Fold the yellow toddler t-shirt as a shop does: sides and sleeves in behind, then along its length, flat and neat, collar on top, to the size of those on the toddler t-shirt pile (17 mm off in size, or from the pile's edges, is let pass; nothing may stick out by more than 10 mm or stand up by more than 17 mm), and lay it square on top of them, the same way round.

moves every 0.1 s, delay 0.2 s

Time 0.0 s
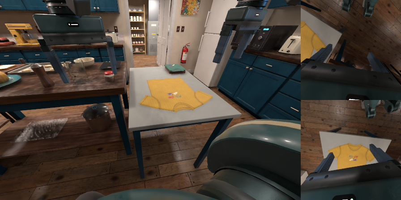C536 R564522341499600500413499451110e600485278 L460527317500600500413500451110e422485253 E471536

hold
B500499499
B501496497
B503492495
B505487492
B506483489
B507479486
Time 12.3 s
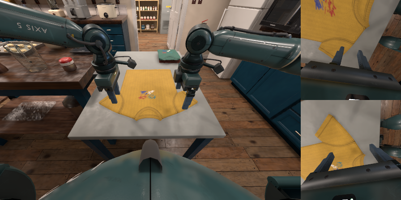C545 R532573327499600500502500400110e602525300 L464574326500600500502500400042e404495287 E500545

hold
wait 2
R500504501500500499493 L500504501
R500509501500500499480 L499509501
R500515502 L499514502e498509506
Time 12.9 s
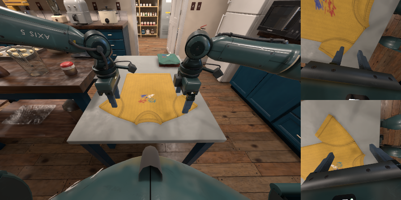C544 R532574327500600500502500400110e602526300 L464574325500600500502500400042e404496287 E500544

R501517502500500500475 L499517503e496515508
R501518503 L499518503e497514508
R501517502500500500479 L499517502
R500515502 L499515502
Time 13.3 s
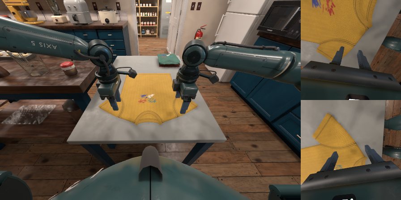C544 R532580328500600500502500400079e601528300 L464580326500600500502500400042e403499290 E500544

R500515501500500500481 L499515501
R500513502 L499513501
R500512501500500501488 L499512501
R500512501 L500513501e499510505
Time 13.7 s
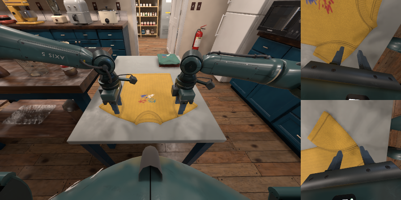C544 R532587329501600500502500400049e601532301 L463587327500600500502500400042e403503292 E500544

R501514500 L500514500e498515506
R500514500 L500513500e497513504
R500511500 L500511500
R500506500 L500506500
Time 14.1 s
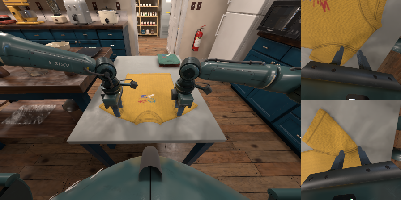C544 R532592329500600500502500400042e602535301 L463592327500600500502500400042e403508294 E500544

hold
hold
hold
R500502500 L500502500
R500503500 L500504500
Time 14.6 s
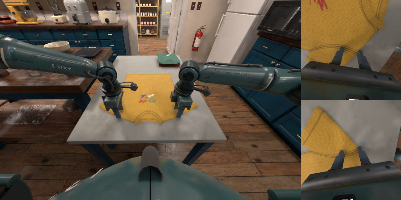C544 R532595329500600500502500400042e602536301 L463595327500600500502500400042e403509295 E500544

R500503500
hold
hold
R500503500500500499495 L500502500500500500495
hold
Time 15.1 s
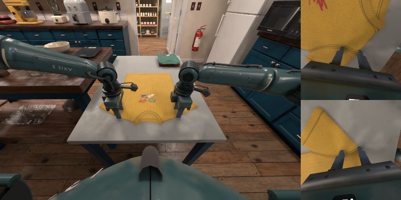C544 R532595329500600500502500400042e602536301 L463596328500600500502500400042e403510295 E500544

hold
hold
R501503500500500500495 L500502500499500500495
hold
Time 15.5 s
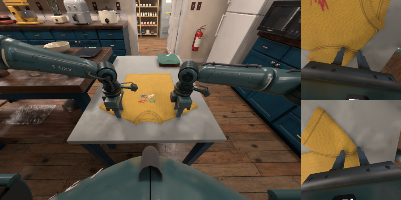C544 R532595329500600500502500400037e601536301 L463595328500600501502501400037e403510295 E500544

hold
hold
R500503500499500500496 L499502499499500500496
hold
hold
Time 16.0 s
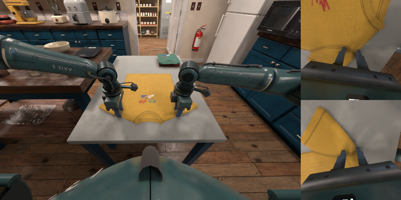C544 R532595329500600501502501400032e602536301 L463595328500600500502500400032e403510295 E500544

hold
R501503499500500500494 L500502500500500500495
hold
L500502499
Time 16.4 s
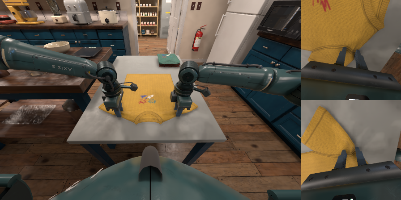C544 R532595329500600500502500400024e602536301 L463595328500600500502500400024e403510295 E500544

hold
R500503500499500499496 L500502499499500501495
hold
hold
hold
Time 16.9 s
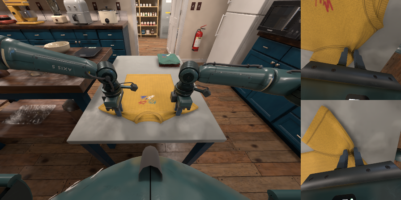C544 R532595329499600501502501400019e602536301 L463595328500600501502501400019e403510295 E500544

R501503500500499500495 L499502500499500500495
hold
hold
L500502499500500500500
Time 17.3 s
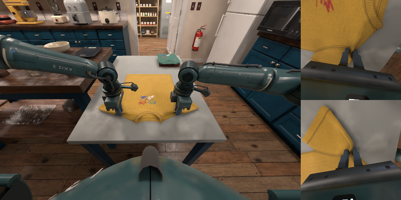C544 R532595329500600500502500400014e602536301 L463595328500600500502500400014e403510295 E500544

R500503499499500500495 L500502499500500500496
hold
L499502500
hold
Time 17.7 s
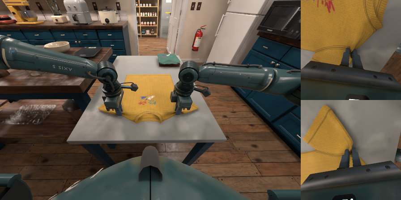C544 R532595329500600500503500400009e602536301 L463595328500600500502500400010e403510295 E500544

R501503500500500499497 L499502500499500500497
hold
R501503500499500500503
hold
R500503500500501500495
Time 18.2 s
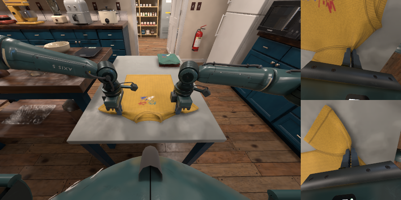C544 R532595329500600501503501400004e602536301 L463595328500600500502500400005e403510295 E500544

hold
hold
hold
hold
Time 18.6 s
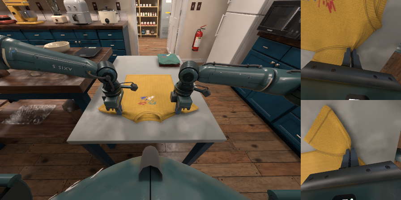C544 R532595329499600500502500400003e602536301 L463595328500600500502500400005e403510295 E500544

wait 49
R501497501 L500496501
R501489502e499490500 L500489502
R500479502e499487500 L500479502
R500472502e498486500 L500472501
R500470501 L500470501
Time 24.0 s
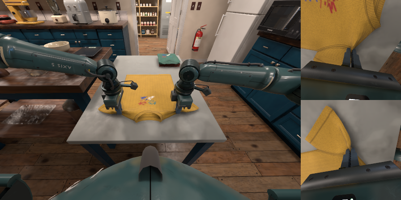C544 R532593329500600500502500400003e602534301 L463593328500600499502499400005e403509295 E500544

R500470501 L499470501
R500469500 L499470501500500500495
R500470500 L500470500
R500470500 L500470499e501486492
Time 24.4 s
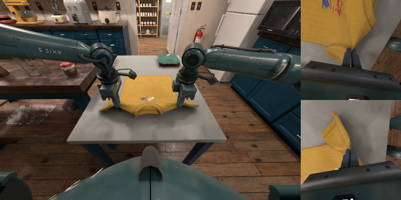C544 R532581330499600500502500400003e601529301 L463580328500600500502500400005e401504291 E500544

R500470499 L500470499
R500471498 L500471498
R500471497 L500471498
R500470496 L500470497
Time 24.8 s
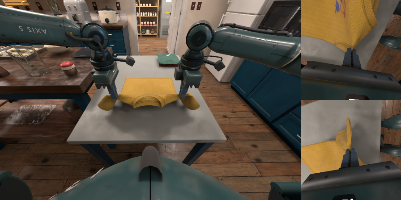C544 R532569330500600500502500400003e600523300 L463569328500600500502500400003e401499288 E500544

R500470496 L500470495
R500471496e496480496 L500470495
R500471495e497473492 L500471495
R500470494e497476492 L500471495
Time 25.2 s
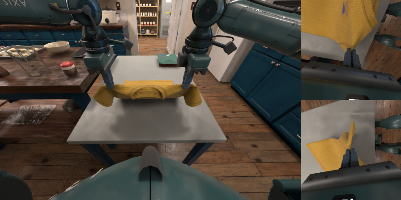C544 R532554328500600500502500400003e599518299 L463554327500600500502500400003e401495285 E500544

R500470495e496478492 L500471495
R500471495e495477491 L500471495
R501471494e495475489 L500471494
R501470494e495475488 L500471494
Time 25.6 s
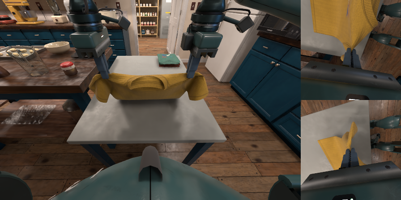C544 R532542326500600500503500400003e598507296 L463542324500600500502500400003e402491281 E500544

R500470494e494476487 L500470494
R500471494e493477487 L500471494
R500471494e493481489 L500471494
R500471494500501500500e492480488 L500470494
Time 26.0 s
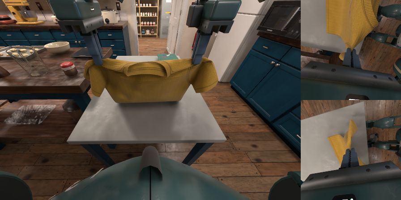C544 R532529323500600500503500400003e596497291 L463529322500600500502500400003e403487278 E500544

R500472495e491481488 L500472495
R501476496e493486491 L500477496
R501484497e494490493 L500484497
R500492498e497494495 L500492498
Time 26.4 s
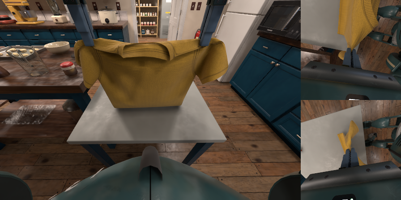C544 R532518321500600500502500400003e593488285 L463517320500600500502500400003e406483276 E500544

hold
hold
L500500501
hold
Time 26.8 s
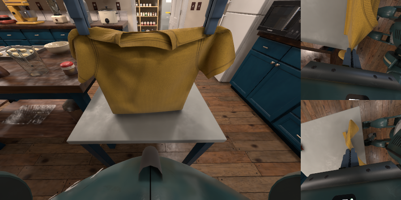C544 R532511320500600500502500400003e591485283 L463511318500600500502500400003e407482275 E500544

hold
hold
hold
hold
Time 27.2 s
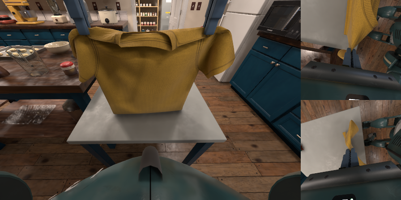C544 R532511320500600500502500400003e591485283 L463511318500600500502500400003e407482275 E500544

R500498500 L500498500
R500492500e500492500 L500492500e500490498
R500484500e500483500 L500484500e500482498
R500478499e499478500 L500478499e500478499
